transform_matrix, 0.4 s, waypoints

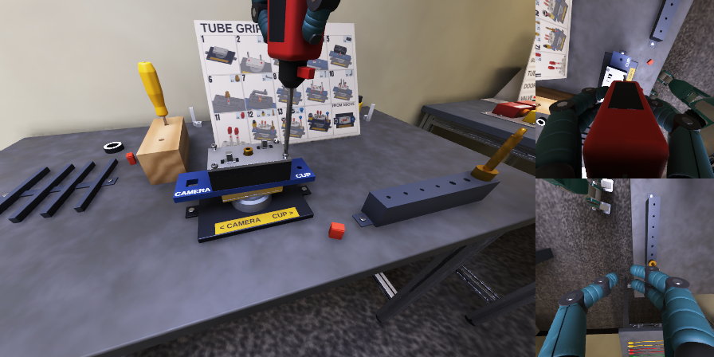R 330 -331 275, -1 -1 -100, 97 24 -1, 17, tips 0 -18 146, 12 16 146, -12 16 146. L 415 -25 245, 1 -1 -100, -87 -50 -1, 35, tips 0 26 144, 12 -26 146, -12 -26 146. Base. Head 0 38. Camera 194 0 233, 79 0 -61, 0 -100 0
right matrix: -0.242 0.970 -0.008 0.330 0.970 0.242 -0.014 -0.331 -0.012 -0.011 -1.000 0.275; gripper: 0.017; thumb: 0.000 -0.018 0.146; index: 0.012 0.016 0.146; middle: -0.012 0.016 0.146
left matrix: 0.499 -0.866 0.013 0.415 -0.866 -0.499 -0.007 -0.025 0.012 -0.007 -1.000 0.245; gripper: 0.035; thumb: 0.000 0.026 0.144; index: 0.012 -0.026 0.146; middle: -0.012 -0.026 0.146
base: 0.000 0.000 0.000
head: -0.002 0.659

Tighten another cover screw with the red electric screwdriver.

right matrix: -0.242 0.970 -0.012 0.331 0.970 0.242 -0.009 -0.331 -0.006 -0.014 -1.000 0.275; gripper: 0.016; index: 0.012 0.015 0.146
left matrix: 0.499 -0.866 0.018 0.415 -0.866 -0.499 -0.014 -0.024 0.021 -0.009 -1.000 0.237; gripper: 0.021; thumb: 0.000 -0.004 0.132; index: 0.012 -0.001 0.137; middle: -0.012 -0.002 0.138
